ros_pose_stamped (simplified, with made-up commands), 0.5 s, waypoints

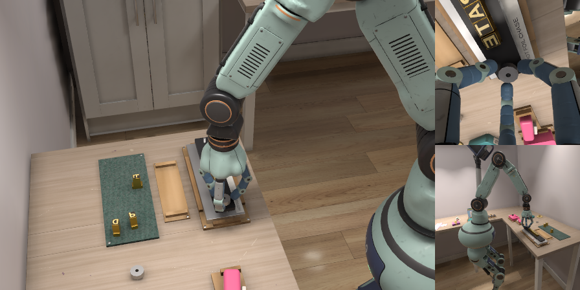R 370 -57 61, -1 0 -100, -80 60 0, 31, tips 0 -24 146, 20 12 147, -21 11 147. Base. Camera 320 775 922, 6 -76 -65, -100 -7 0
pose: {position: {x: 0.3702, y: -0.0572, z: 0.0614}, orientation: {x: 0.449, y: -0.894, z: -0.001, w: 0.002}}
gripper: {position: 0.0312}
thumb: {thumb_x: 0.0000, thumb_y: -0.0235, thumb_z: 0.1462}
index: {index_x: 0.0202, index_y: 0.0117, index_z: 0.1466}
middle: {middle_x: -0.0212, middle_y: 0.0113, middle_z: 0.1470}
base: {forward: 0.0000, left: 0.0000, turn_left: 0.000}

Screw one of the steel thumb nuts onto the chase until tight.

pose: {position: {x: 0.3700, y: -0.0572, z: 0.0615}, orientation: {x: 0.556, y: -0.831, z: -0.001, w: 0.003}}
gripper: {position: 0.0304}
thumb: {thumb_x: 0.0000, thumb_y: -0.0228, thumb_z: 0.1461}
index: {index_x: 0.0195, index_y: 0.0117, index_z: 0.1466}
middle: {middle_x: -0.0213, middle_y: 0.0114, middle_z: 0.1470}
base: {forward: 0.0000, left: -0.0001, turn_left: 0.000}
